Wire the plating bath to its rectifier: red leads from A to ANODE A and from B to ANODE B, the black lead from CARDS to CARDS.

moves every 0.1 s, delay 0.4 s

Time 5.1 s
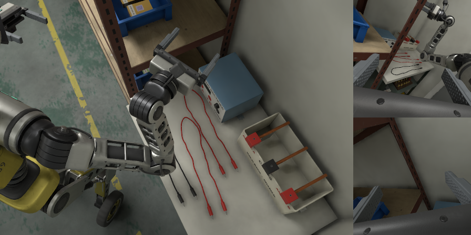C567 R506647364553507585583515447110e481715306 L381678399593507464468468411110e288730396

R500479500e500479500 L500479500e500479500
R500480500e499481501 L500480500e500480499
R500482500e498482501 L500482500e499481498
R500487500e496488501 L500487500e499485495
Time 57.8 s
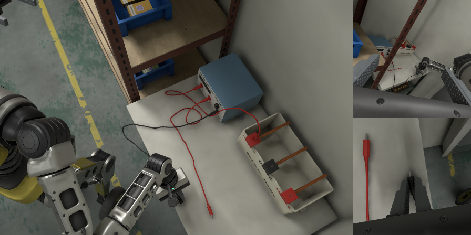C567 R496756280528590466414507449011e442690241 L381659399593507464468468411110e289710396

R519481512515510498500
R522482512516510498500
R524482512517510498500
R524483511517510498500
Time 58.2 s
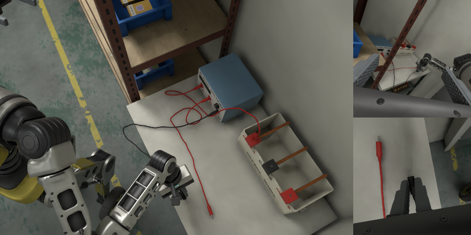C567 R500748284527592472412512454011e441691242 L381659399593507464468468411110e289710396

R525484511516510498500
R526484511516510498500
R526483511517510497500
R526483510517510497500e509504508
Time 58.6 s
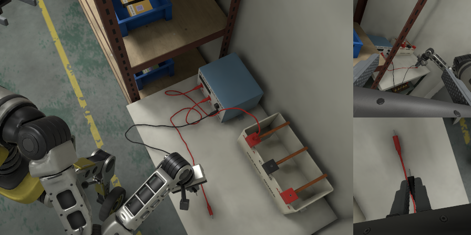C567 R509740289526596492407523472011e441696245 L381659399593507464468468411110e289710396

R526484509516510498500e510500506
R526484509516510498500e511502508
R527483509517511497500
R527483508517511498500
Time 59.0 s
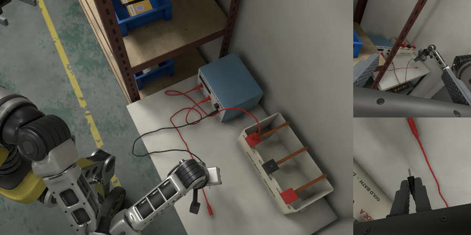C567 R520733294529595512405530494011e445701250 L381659399593507464468468411110e289710396

R527483507516510498500
R527483507516510498500
R528482506517510497500
R528482505517510497500
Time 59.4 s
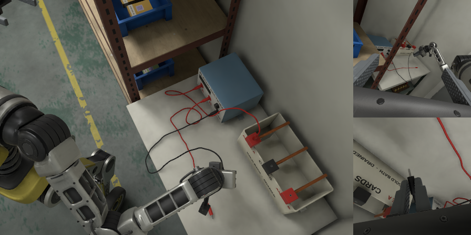C567 R532726298535589530407532516011e450702253 L381659399593507464468468411110e289710396

R527482504516510498500
R527482503516510498500
R528482502517510497500
R528482501517511497500
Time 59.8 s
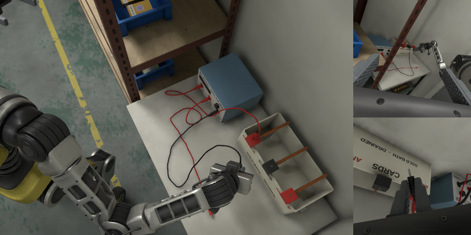C567 R544718301543578545411527537011e455703259 L381659399593507464468468411110e289710396

R528484500516511498500
R525490501516510498500
R521496502516510498500
R515500502514509498500
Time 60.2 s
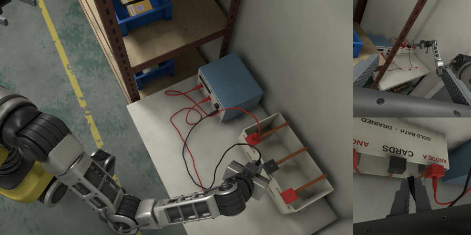C567 R556710302553564556419518556011e460704265 L381659399593507464468468411110e289710396

R509501503511506498500
R504501502506503499500
hold
hold
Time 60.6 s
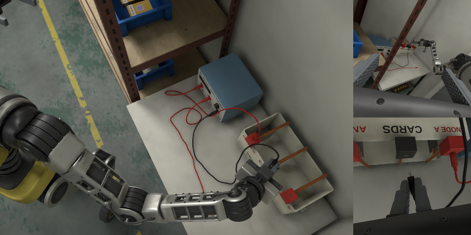C567 R566707303563549561429504570011e464705270 L381659399593507464468468411110e289710396

R500503500
R500507500
R499511500500500501500
R499512500
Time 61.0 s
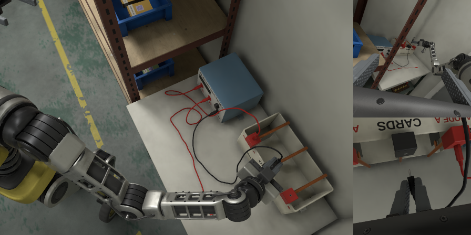C567 R567707303566543561432499573011e463707273 L381659399593507464468468411110e289710396

R500512500
R500512500
R500512500
R500512499
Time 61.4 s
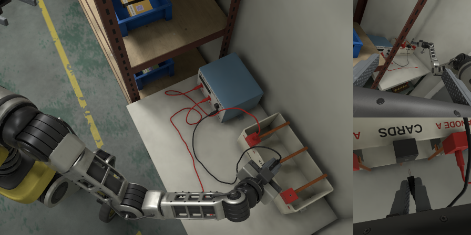C567 R567710303566544561432499573011e463708273 L381659399593507464468468411110e289710396

R500514500
R500518500
R500521500
R500523500
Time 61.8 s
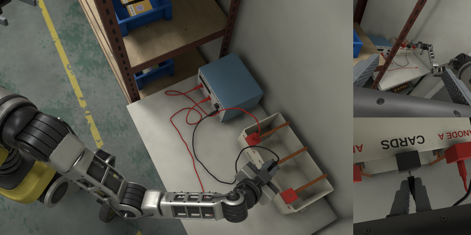C567 R567715303566543562432499573011e462709274 L380659399593507464468468411110e289710396

R500522500
R500520500
R500510500
R500500500
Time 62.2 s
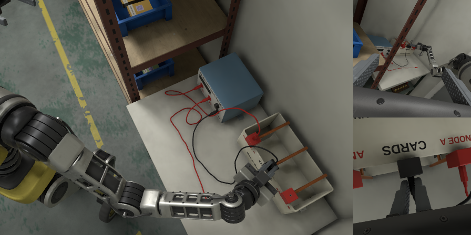C567 R567717303567541562432500573011e461710275 L380659399593507464468468411110e289710396

R500497500
hold
hold
R499497500500500500515
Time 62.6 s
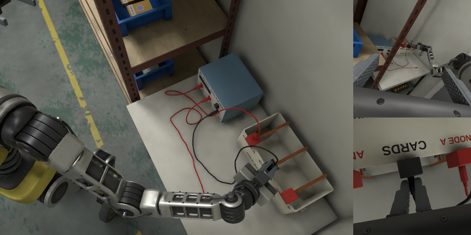C567 R567717303567541562432499573011e461711275 L380659399593507464468468411110e289710396

hold
hold
hold
hold
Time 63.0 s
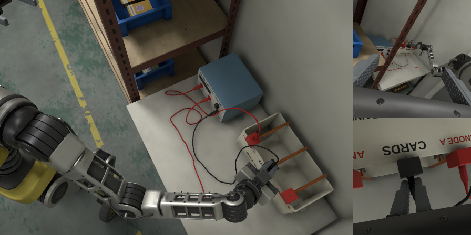C567 R567717303565544561432499573011e461710274 L381659399593507464468468411110e289710396

hold
R498499498
R495499495499500500500
R490500493496498501500
R485503492492496502500
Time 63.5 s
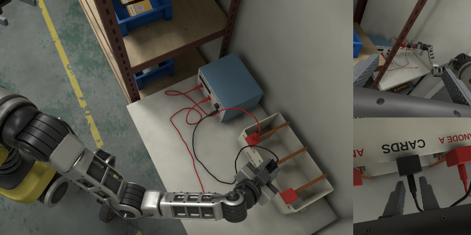C567 R567716303565544561432499573026e461709274 L381659399593507464468468411110e289710396

R483506492488494503500
R482511493485492504500
R482513495484491504500
R482514496484491504500
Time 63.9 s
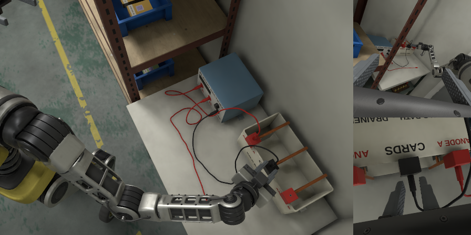C567 R564716301564547561431501572026e460710272 L381659399593507464468468411110e289710396

R482514496483491504500
R482514496484492504500
R482513496484492504500e496496492
R481512496484492504500
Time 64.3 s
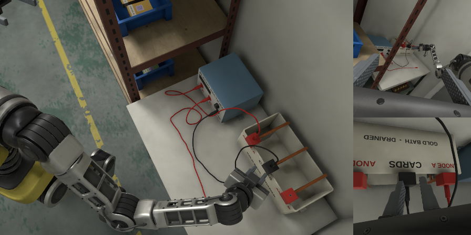C567 R556721298554563555423513562026e458707266 L381659399593507464468468411110e289710396

R481512495484491504500
R481511495484491504500
R481510495484492504500
R481510494484492504500
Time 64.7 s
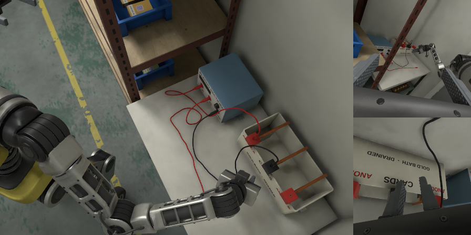C567 R548727296544578544415522548026e456705262 L381659399593507464468468411110e289710396

R481510493484492504500
R481509493484492504500
R481508493484491504500
R481508492484491504500
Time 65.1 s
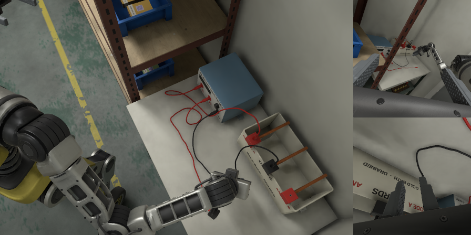C567 R540731294535589528408527530026e455702257 L381659399593507464468468411110e289710396

R481508492484492504500
R481507491484492504500
R482507491484492504500
R483509491484492504500
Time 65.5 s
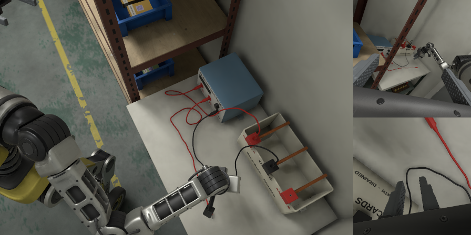C567 R532735291528596510404527511026e454698253 L381659399593507464468468411110e289710396

R484510490484492504500
R486510489484492504500
R489510490484492504500
R494509492484492504500
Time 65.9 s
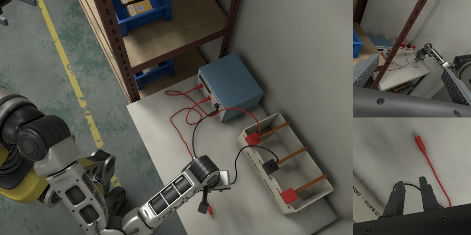C567 R524738287523597489403522494026e454694250 L381659399593507464468468411110e289710396

R497507494486493504500
R500504496490495503500
R500502498495497502500
hold
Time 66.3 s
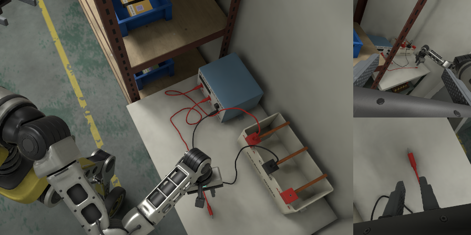C567 R518743282521593469404514477026e455690249 L381659399593507464468468411110e289710396

hold
hold
R501502497
R503505493
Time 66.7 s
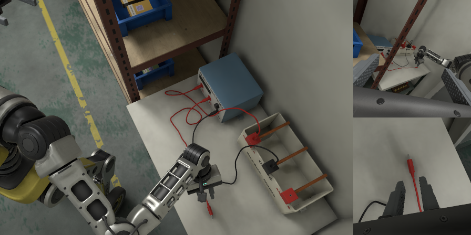C567 R518744281520589458405507469026e460687250 L381659399593507464468468411110e289710396

R504509488
R505512486499499499500
R505514485
R505516487
R504515490
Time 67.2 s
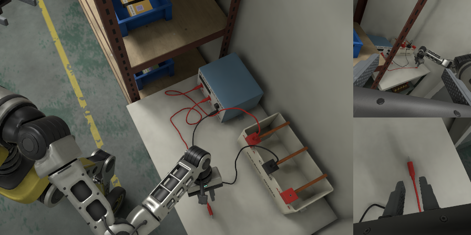C567 R519746279519589459405507470026e459687250 L381659399593507464468468411110e289710396

R503512494
R502509497
R501506499
hold
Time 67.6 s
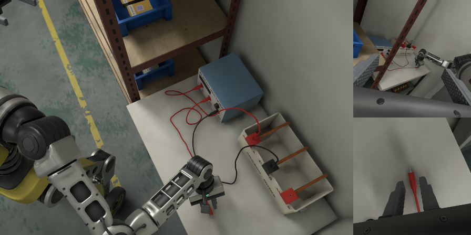C567 R521752273520588458405507469026e458688249 L381659399593507464468468411110e289710396

R500500500
R500500500500500500474
hold
hold
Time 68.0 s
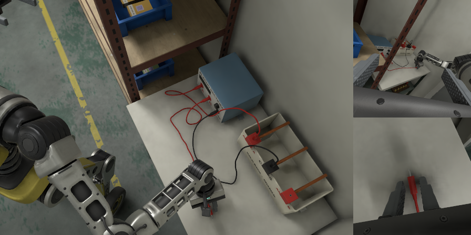C567 R522756271520588458405507469026e457689249 L381659399593507464468468411110e289710396

hold
hold
hold
R500497501
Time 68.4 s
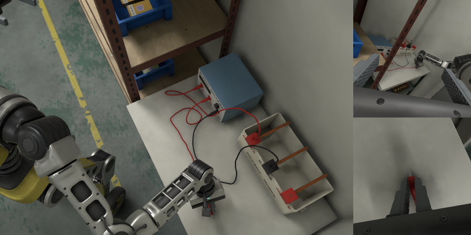C567 R522756271520588458405507469011e457689249 L381659399593507464468468411110e289710396

R500492502501500500500
R502485504504502499500
R505481505507505497500e497497497
R509480506511508496500
R512481507513509495500
R514482507514510495500
R515482506515510494500
